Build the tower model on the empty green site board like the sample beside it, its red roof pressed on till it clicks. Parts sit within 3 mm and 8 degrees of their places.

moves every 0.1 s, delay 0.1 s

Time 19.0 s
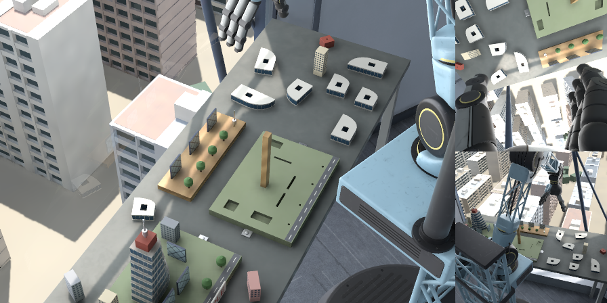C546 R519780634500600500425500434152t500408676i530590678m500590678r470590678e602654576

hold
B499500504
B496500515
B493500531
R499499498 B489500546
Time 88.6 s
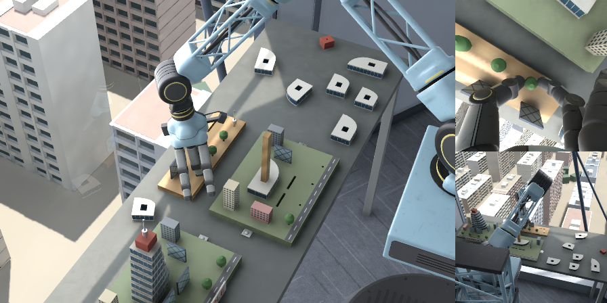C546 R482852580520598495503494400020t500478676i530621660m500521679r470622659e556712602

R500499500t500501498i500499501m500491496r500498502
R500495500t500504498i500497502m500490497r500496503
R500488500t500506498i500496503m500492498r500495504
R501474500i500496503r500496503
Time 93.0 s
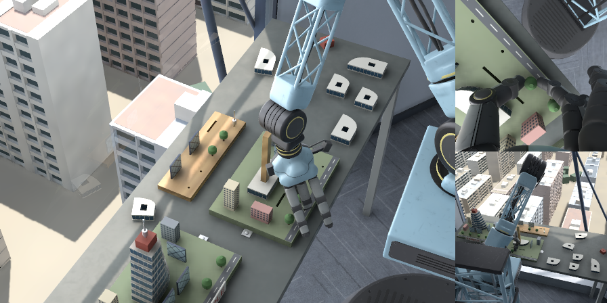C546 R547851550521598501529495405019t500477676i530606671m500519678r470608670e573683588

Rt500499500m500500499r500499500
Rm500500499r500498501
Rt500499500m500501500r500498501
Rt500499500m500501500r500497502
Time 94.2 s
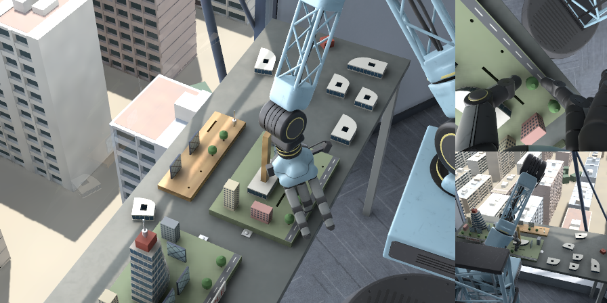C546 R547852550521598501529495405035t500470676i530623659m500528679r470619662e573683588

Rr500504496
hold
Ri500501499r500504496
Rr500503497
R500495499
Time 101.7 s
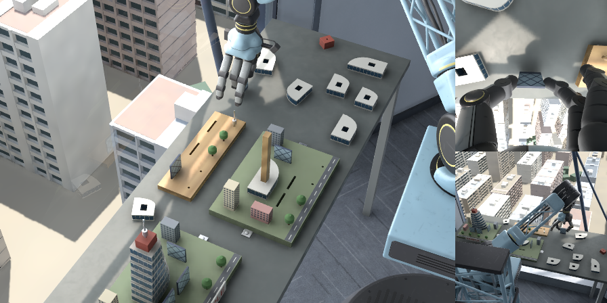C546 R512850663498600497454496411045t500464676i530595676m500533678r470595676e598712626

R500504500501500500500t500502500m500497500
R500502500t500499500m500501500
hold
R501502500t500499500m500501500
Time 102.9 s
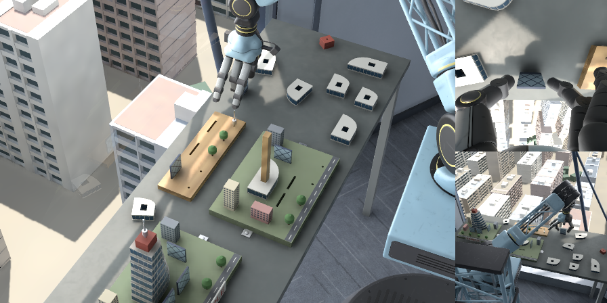C546 R512851663498600498454497411061t500457676i530616664m500541678r470618662e597712626

Ri500506495r500504497
hold
R500497500r500501499
R500493500
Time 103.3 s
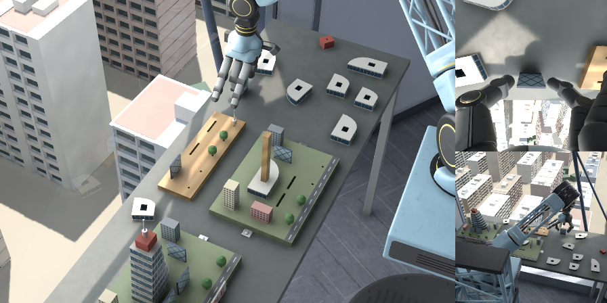C546 R512851663498600498454497411061t500457676i530624658m500541678r470624658e597712626

R501484500
R503473501
R510467503
R525474507499500500500
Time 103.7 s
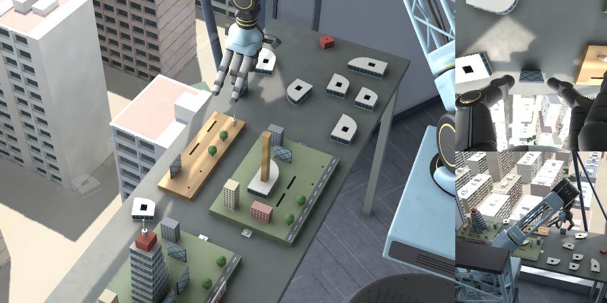C546 R513843663498600498454497411061t500457676i530624657m500541678r470623658e599709624

R539486511t500497500m500503500e533488501
R549495514499499500500t500495500m500505500
R552498514499499500500t500496500m500504500
R554499514499499500500
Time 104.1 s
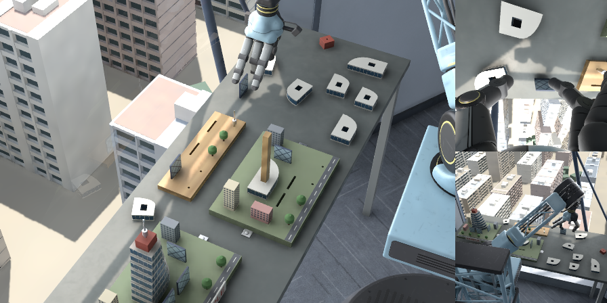C546 R529838668498600497455496411067t500454676i530624657m500544678r470623658e611702623

R555500515
R554500515499499500500
R554500514
R554500515499500500500e539499500
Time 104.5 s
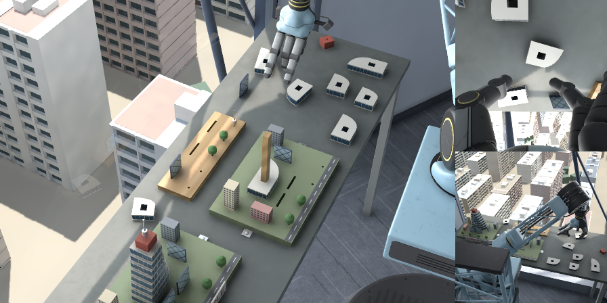C546 R551837673497600496456495410069t500453676i530624657m500545678r470623658e626699623

R554500515499500500500e539500499
R554501515499499500500
R553500515499499500500
R553500515
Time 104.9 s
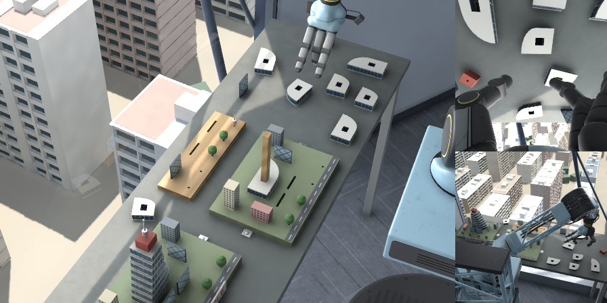C546 R573838680497600495457494410069t500453676i530624657m500545678r470623658e642698622

R554503515
R554509514500500500500
R553517514
R550526514
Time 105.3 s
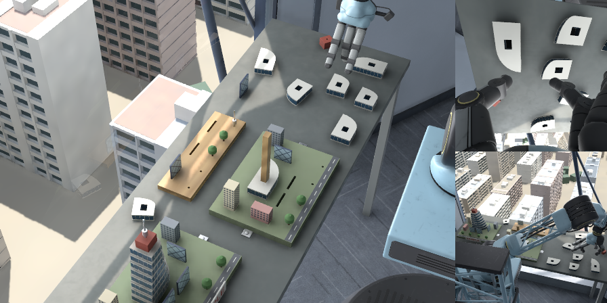C546 R595840686497600494457493410069t500453676i530624657m500545678r470623658e655699621

R542529512
R529523507
R515512503e510510503
R505504501e505505502
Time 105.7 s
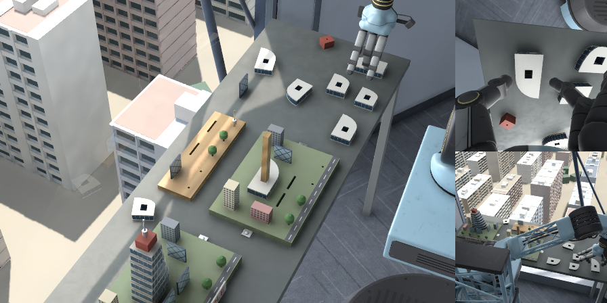C546 R610850690497600494457493410069t500453676i530624657m500545678r470623658e664706623

Re501502501
R499499500500499500500
hold
R500500500500500500500
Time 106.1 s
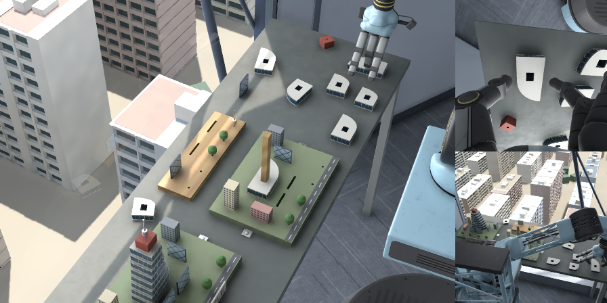C546 R611850690497600494458493409069t500453676i530624657m500545678r470623658e665707623

hold
hold
hold
R500501499
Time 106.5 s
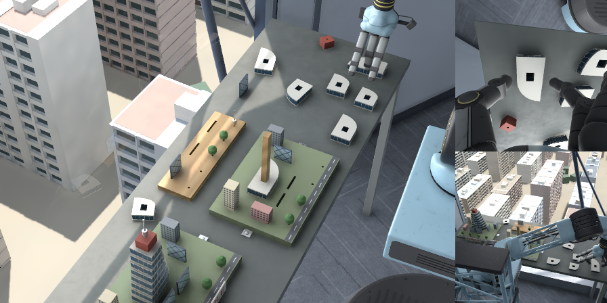C546 R611851690497600494458493410069t500453676i530624657m500545678r470623658e665707623

R500505499
R500510500
R500515500
R500517500t500502500m500498500
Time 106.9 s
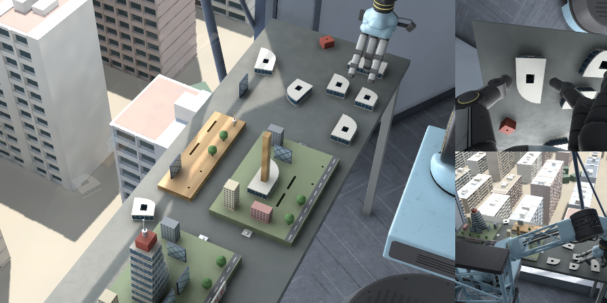C546 R611853690497600494458493410069t500453676i530624657m500545678r470623658e665708624

R500513499t500505500m500495500
R500507500t500509500m500491500
Rt500511500m500489500
R499502499t500501500m500498500
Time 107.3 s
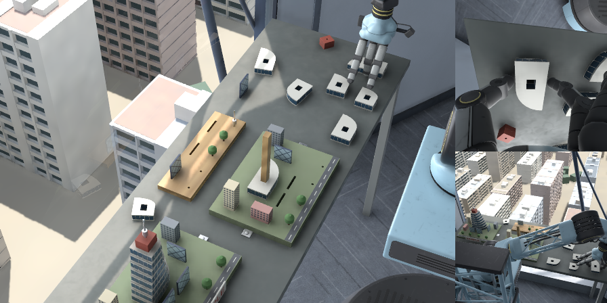C546 R611858690497600494458494410058t500458676i530624657m500539678r470623658e665711626

Rt500504499i500498502m500494498r500499500
Rt500506499i500493506m500490498r500496504
Rt500508499m500489498r500492506
R500501500499500500500t500509499i500492506m500489498r500492506
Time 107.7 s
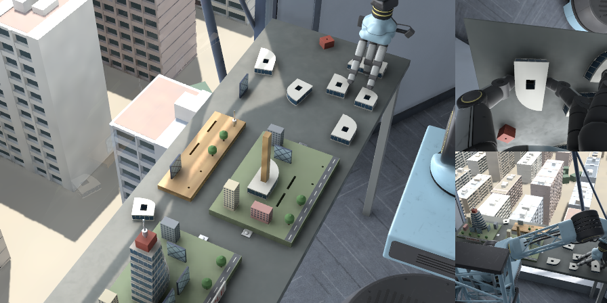C546 R611858690497600495458494410052t500460676i530620661m500535678r470619662e664711626

Ri500492506r500492506
R499500499i500492506r500492505
R499496499i500492505r500492505
R499488499i500492505r500493504
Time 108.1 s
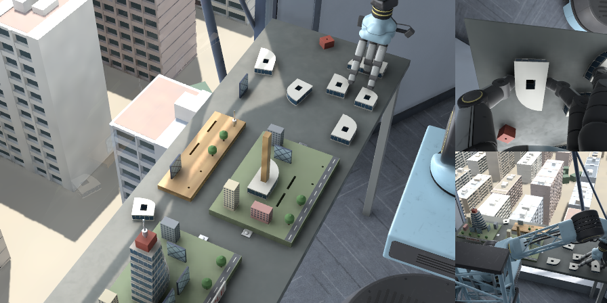C546 R611858690497600494458494410051t500461676i530610669m500535678r470607670e664711626

R499470499i500492505r500492504
R497454496500502500500i500492505
R490444485500506500500t500509498i500494503r500494503
R481441473500510500500i500497501r500494503e493454469
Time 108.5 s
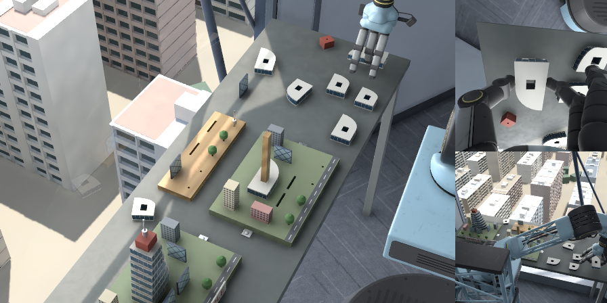C546 R610844689497600495456494410051t500461676i530601674m500535678r470600674e664704622

R473441462499514500500
R469442456499517500500i500497501
R467443453499518500500
R466443453499517500500i500496502m500488498
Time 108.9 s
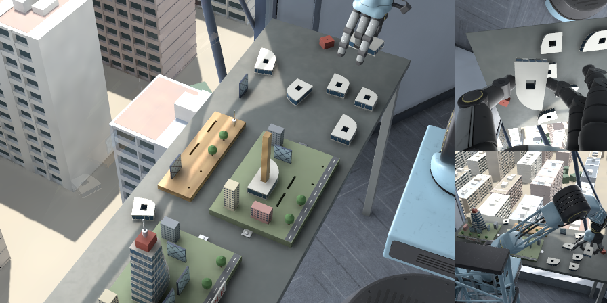C546 R599821674496600496439494421051t500461676i530598675m500535678r470595676e659684607

R466445452499517500500
R466449452499518501500
R465462451499519501500e479469455
R465478451498519500500
